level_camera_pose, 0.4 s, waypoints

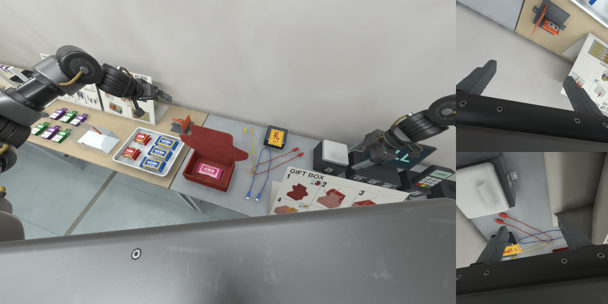R 518 545 303, -24 97 3, -27 -4 -96, 80. L -310 445 540, 16 79 59, -99 12 10, 110. Base. Camera 798, 0 86 52, 100 0 0
R629636326476597503473496404080 L423611385516579559401512510110 B500500500

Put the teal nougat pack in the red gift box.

R666645311480598503474497404080
